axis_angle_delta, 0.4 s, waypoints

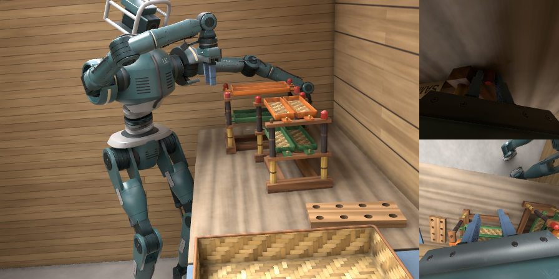R 441 40 1184, 0 -1 -100, -95 30 0, 37. L 350 652 819, 14 -36 -92, 93 36 0, 27. Base. Camera 1664 -929 1478, -75 58 -31, 63 77 -8

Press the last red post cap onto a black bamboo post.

right position: 0.0 0.0 0.0; rotation: -0.99 0.13 -0.08 0.1
left position: 0.0 0.0 0.6; rotation: -0.13 0.25 -0.96 0.1; gripper: 0.0
base: 0.0 0.0 0.0
